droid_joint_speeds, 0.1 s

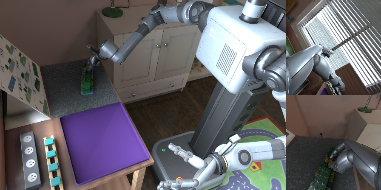R joints 15 68 -43 102 24 -78 159, 553 -463 60, 50 4 -86, -23 -96 -18, 1, tips 18 35 123, 25 59 124, 6 45 64, -14 43 56. L joints -31 32 1 129 -25 -11 150, 498 320 296, 78 -62 2, -62 -78 8, 96, tips 17 13 122, 29 -106 123, 6 -107 125, -18 -107 121. Torso joints 649. Base. Camera 731 543 849, -34 -63 -70, -92 38 10

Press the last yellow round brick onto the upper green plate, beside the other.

[0.01, -0.05, -0.03, -0.05, -0.03, 0.02, 0.01, 0.99, 0.000, 0.000, 0.000, 0.000, 0.000, 0.000, 0.000, 0.000, 0.000, 0.000, 0.000, 0.000, 0.01, 0.00, -0.01, 0.00, 0.00, -0.01, 0.00, 0.00, 0.000, 0.000, 0.000, 0.000, 0.000, 0.000, 0.000, 0.000, 0.000, 0.000, 0.000, 0.000, 0.000, 0.000, 0.000, 0.00]
